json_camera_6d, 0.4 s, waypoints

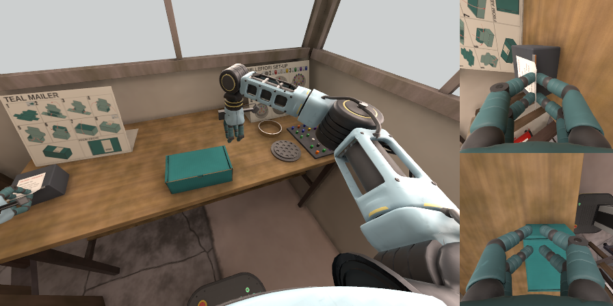R 13 -62 602, 0 69 73, 25 70 -67, 10, tips 19 -13 131, 19 13 130, -19 12 131, -19 -13 130. L -680 144 497, -39 -13 91, 26 93 25, 0, tips 18 4 130, 19 -8 131, -19 -8 131, -19 4 130. Base. Camera 1350, 0 -69 -73
{"right": {"position": [0.013, -0.062, 0.602], "rotation": [0.969, -0.180, 0.172, 0.249, 0.703, -0.667], "gripper": 0.010, "thumb": [0.019, -0.013, 0.131], "index": [0.019, 0.013, 0.130], "middle": [-0.019, 0.012, 0.131], "ring": [-0.019, -0.013, 0.130]}, "left": {"position": [-0.680, 0.144, 0.497], "rotation": [0.884, -0.337, 0.325, 0.265, 0.932, 0.248], "gripper": 0.000, "thumb": [0.018, 0.004, 0.130], "index": [0.019, -0.008, 0.131], "middle": [-0.019, -0.008, 0.131], "ring": [-0.019, 0.004, 0.130]}, "base": [0.000, 0.000, 0.000]}

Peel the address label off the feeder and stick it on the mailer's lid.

{"right": {"position": [0.013, -0.062, 0.602], "rotation": [0.969, -0.179, 0.172, 0.248, 0.703, -0.666], "gripper": 0.011, "thumb": [0.019, -0.014, 0.131], "index": [0.019, 0.014, 0.131], "middle": [-0.019, 0.014, 0.132], "ring": [-0.019, -0.014, 0.131]}, "left": {"position": [-0.646, 0.092, 0.430], "rotation": [0.887, -0.333, 0.319, 0.261, 0.933, 0.249], "gripper": 0.000, "thumb": [0.018, -0.003, 0.126], "index": [0.019, 0.007, 0.123], "middle": [-0.019, 0.007, 0.123], "ring": [-0.019, -0.008, 0.124]}, "base": [0.000, 0.000, 0.000]}
